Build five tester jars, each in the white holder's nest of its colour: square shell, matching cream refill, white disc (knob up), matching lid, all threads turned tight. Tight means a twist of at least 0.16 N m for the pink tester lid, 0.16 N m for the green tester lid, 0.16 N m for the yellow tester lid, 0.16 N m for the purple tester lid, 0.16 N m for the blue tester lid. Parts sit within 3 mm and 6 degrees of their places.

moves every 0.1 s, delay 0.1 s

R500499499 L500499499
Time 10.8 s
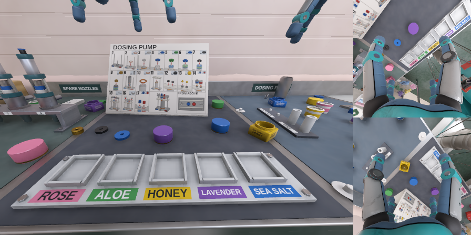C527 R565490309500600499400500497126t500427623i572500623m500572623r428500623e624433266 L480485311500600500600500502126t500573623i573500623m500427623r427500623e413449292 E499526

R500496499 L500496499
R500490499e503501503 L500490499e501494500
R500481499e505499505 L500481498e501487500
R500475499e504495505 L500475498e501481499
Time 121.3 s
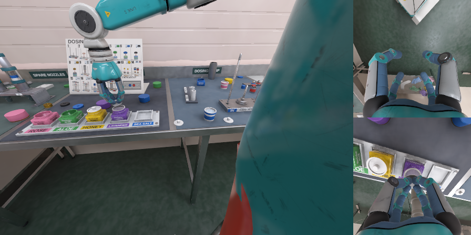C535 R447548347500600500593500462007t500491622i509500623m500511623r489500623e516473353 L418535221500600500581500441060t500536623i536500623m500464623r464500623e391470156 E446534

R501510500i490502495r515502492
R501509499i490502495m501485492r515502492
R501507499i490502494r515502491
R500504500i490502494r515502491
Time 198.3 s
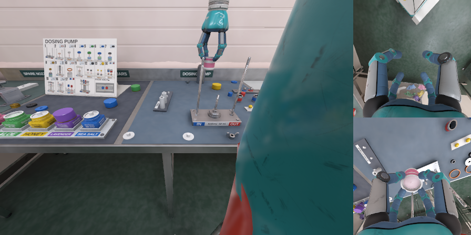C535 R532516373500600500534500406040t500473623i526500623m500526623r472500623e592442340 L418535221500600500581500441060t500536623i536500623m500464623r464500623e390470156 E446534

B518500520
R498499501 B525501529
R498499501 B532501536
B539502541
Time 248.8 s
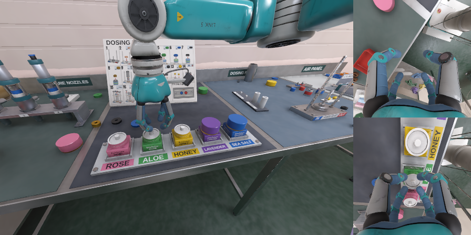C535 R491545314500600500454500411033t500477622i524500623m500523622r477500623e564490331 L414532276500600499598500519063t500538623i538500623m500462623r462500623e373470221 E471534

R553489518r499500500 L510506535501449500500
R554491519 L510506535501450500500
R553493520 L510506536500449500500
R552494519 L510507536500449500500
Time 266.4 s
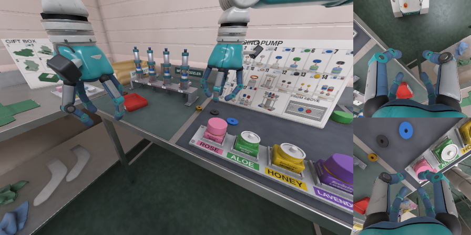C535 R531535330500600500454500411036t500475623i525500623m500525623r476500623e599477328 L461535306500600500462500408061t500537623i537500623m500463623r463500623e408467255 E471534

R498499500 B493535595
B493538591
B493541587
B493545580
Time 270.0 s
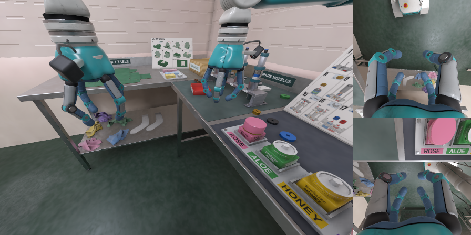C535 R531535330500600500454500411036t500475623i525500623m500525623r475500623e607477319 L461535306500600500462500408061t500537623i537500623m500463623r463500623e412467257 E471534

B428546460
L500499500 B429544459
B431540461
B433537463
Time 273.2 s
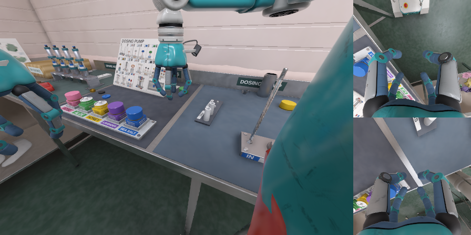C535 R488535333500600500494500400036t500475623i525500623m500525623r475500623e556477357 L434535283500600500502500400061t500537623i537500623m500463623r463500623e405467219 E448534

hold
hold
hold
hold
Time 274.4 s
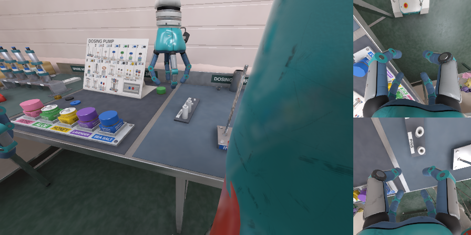C535 R503529343500600500534500406062t500462623i538500623m500538624r462500623e576457355 L429535277500600500511500401061t500537623i537500623m500463623r463500623e406467211 E443534

R563504529500475500500
R563504529500476499500
R562505529501476499500e521464466
R562505529501475500500
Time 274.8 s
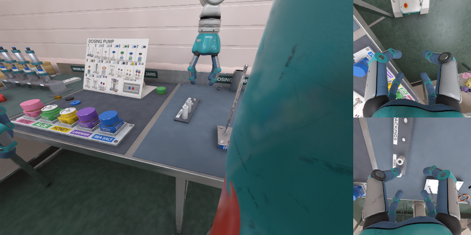C535 R530531356500600500564500424063t500462623i538500623m500538624r461500623e590437339 L429535277500600500511500401061t500537623i537500623m500463623r463500623e406467211 E443534

R562504528500475500500
R563504528500475499500
R561505528500475499500
R562505528500475499500
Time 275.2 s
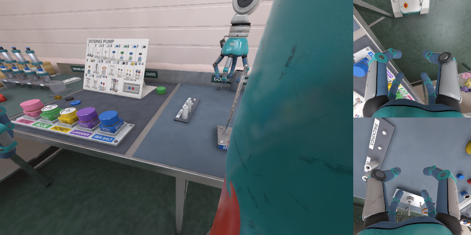C535 R556534368500600500587500451063t500462623i538500623m500538624r461500623e594430330 L429535277500600500511500401061t500537623i537500623m500463623r463500623e406467211 E443534

R562505528500474500500
R562505528500474500500e510511499
R561506528500475499500e509516503
R560509527500476499500
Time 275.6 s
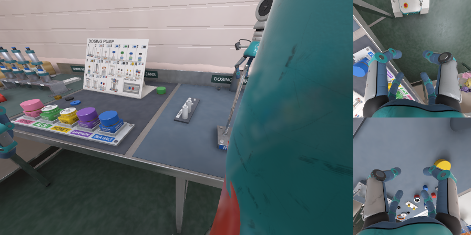C535 R583536381500600500599500485063t500462623i538500623m500538624r461500623e598435330 L429535277500600500511500401061t500537623i537500623m500463623r463500623e406467211 E443534

R557513525500477500500
R541519519500482500500
R524523512501489499500
R510518505501495499500
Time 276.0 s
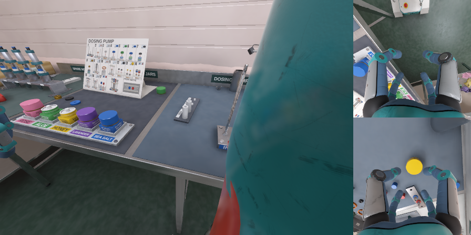C535 R603543390499600499599501513063t500462623i538500623m500538624r461500623e596443337 L429535277500600500511500401061t500537623i537500623m500463623r463500623e406467211 E443534

R503509501
R501503499
hold
hold
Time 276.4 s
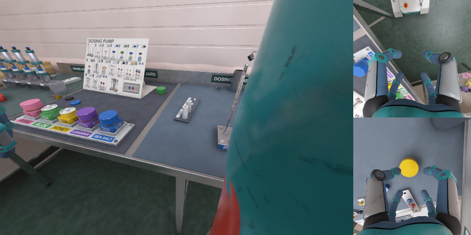C535 R605547391500600500599500516063t500462623i538500623m500538624r461500623e596445338 L429535277500600500511500401061t500537623i537500623m500463623r463500623e406467211 E443534

hold
R494510499
R489521499
R490527499
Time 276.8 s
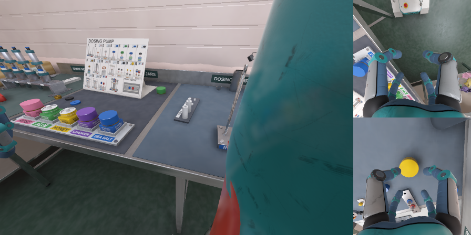C535 R603551391500600500599500516063t500462623i538500623m500538624r461500623e594446341 L429535277500600500511500401061t500537623i537500623m500463623r463500623e406467211 E443534

R495528500
R499523500
R500516499
R501508499
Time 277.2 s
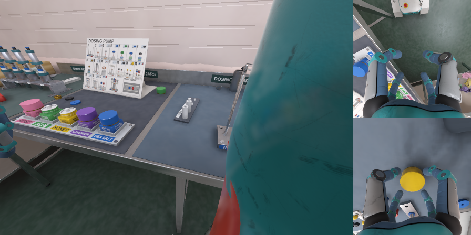C535 R601562390500600500599500516063t500462623i538500623m500538624r461500623e589452346 L429535277500600500511500401061t500537623i537500623m500463623r463500623e406467211 E443534

hold
hold
hold
R500498500500499500500t500505500i495500500m500494500r505500500
hold
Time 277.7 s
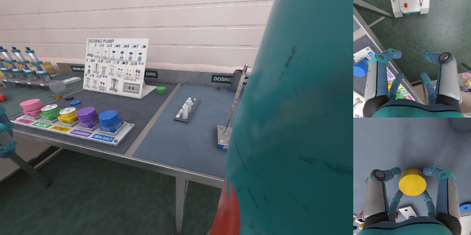C535 R601563390500600500599500516063t500462623i538500623m500538624r461500623e589453347 L429535277500600500511500401061t500537623i537500623m500463623r463500623e406467211 E443534

R500499501500499500500t500505500i495500500m500494500r505500500
R500499500500499500500t500506500i495500500m500494500r505500500
R500498499t500506500i495500500m500494500r505500500
R500496499500502501500t500501500i495500500m500499500r505500500
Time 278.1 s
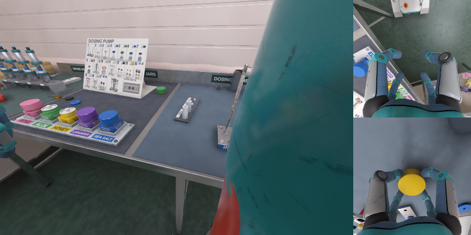C535 R601563391500600500598500517051t500468624i532500623m500532624r467500623e589453347 L429535277500600500511500401061t500537623i537500623m500463623r463500623e406467211 E443534

R501490500t500503499i497500499m500494498r504500499
R500483500500500500500t500507497i492500497m500489496r509500497
R492474497500497500500t500511496i487500495m500484494r513500495
R483467495500493500500i486500496r513500496e511477482
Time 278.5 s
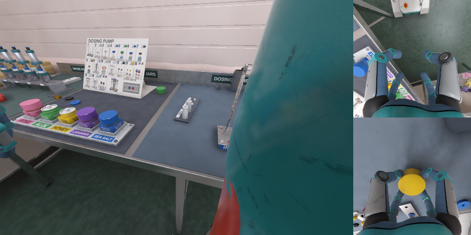C535 R600558390500600500599500517049t500469623i531500623m500531623r468500623e592448343 L429535277500600500511500401061t500537623i537500623m500463623r463500623e406467211 E443534

R467470491500485500500i487500496m500485495e508478484
R453478487500479499500
R444484487500476500500
R444487486500475500500
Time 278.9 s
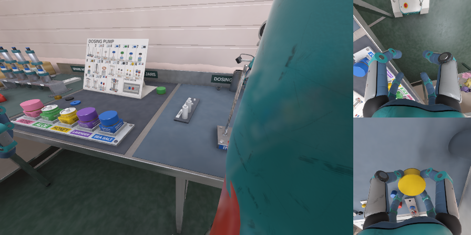C535 R584547386500600500592500540048t500469623i531500623m500531623r469500623e595441337 L429535277500600500511500401061t500537623i537500623m500463623r463500623e406467211 E443534

R443489485500475500500
R443490485500475500500
R442491486499475500500
R441491486499475500500
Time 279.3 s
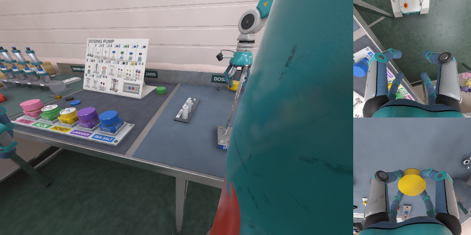C535 R560543380500600500571500571048t500469623i531500623m500531623r469500623e593441339 L429535277500600500511500401061t500537623i537500623m500463623r463500623e406467211 E443534

R442491486500475501500
R443491486500475501500
R442491485500475500500
R442491485500475500500
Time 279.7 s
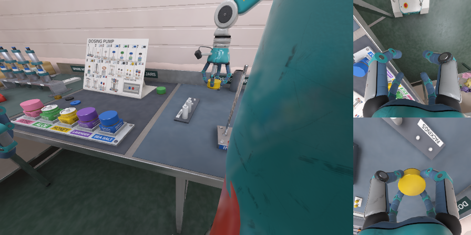C535 R538540375500600500544500590048t500469623i531500623m500531623r469500623e589445344 L429535277500600500511500401061t500537623i537500623m500463623r463500623e406467211 E443534

R443491485500475500500
R444491485500475500500
R450492487500479501500e469516518
R460493490500483501500
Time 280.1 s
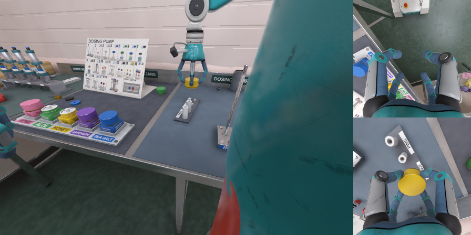C535 R510536368500600500504500600048t500469623i531500623m500531623r469500623e574455355 L429535277500600500511500401061t500537623i537500623m500463623r463500623e406467211 E443534

R478495494500490500500
hold
hold
hold
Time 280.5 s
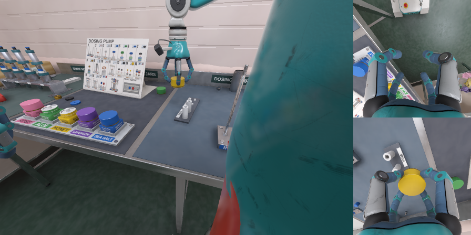C535 R502535366500600500491500600048t500469623i531500623m500531623r469500623e570457357 L429535277500600500511500401061t500537623i537500623m500463623r463500623e407467211 E443534

B501500501
B506500509
R500499500 B515500525
B525501543
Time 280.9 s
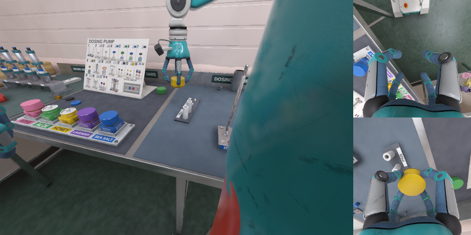C535 R502535366500600500491500600048t500469623i531500623m500531623r469500623e569457357 L429535277500600500511500401061t500537623i537500623m500463623r463500623e406467211 E443534

R496500500 L496500500 B533502556
R497499500 L498500499 B539503564
B541504563
B538505554
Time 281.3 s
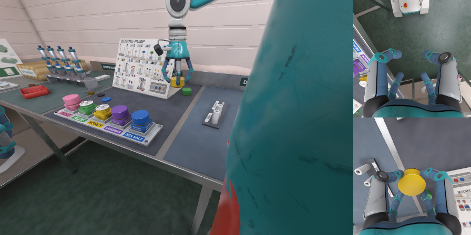C535 R502535366500600500491500600048t500469623i531500623m500531623r469500623e563457360 L429535277500600500511500401061t500537623i537500623m500463623r463500623e405467209 E443534

B532507539
L501498500 B524509518
R504498499 L503498500 B514511498
R505498499
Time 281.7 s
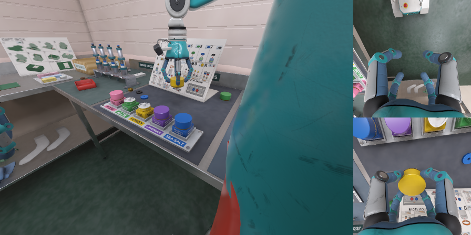C535 R502535366500600500491500600048t500469623i531500623m500531623r469500623e571457356 L429536277501600500511500401061t500537623i537500623m500463623r463500623e407467211 E443534

hold
hold
hold
hold
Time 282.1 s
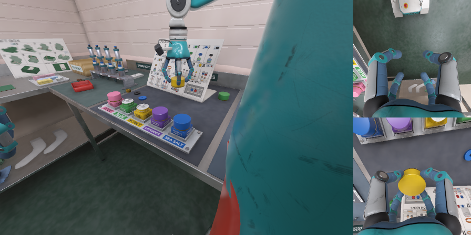C535 R502535366500600500492500600048t500469623i531500623m500531623r469500623e570457357 L429535277500600500511500401061t500537623i537500623m500463623r463500623e406467211 E443534

L501498500
hold
hold
hold
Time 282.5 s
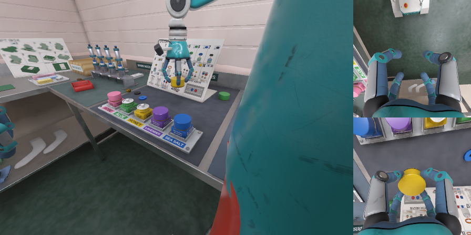C535 R502535366500600500492500600048t500469623i531500623m500531623r469500623e570457357 L429535277500600500511500401061t500537623i537500623m500463623r463500623e406467211 E443534

hold
R492491495500489500500 B500500500
R482485491500477500500
R472488487500466500500
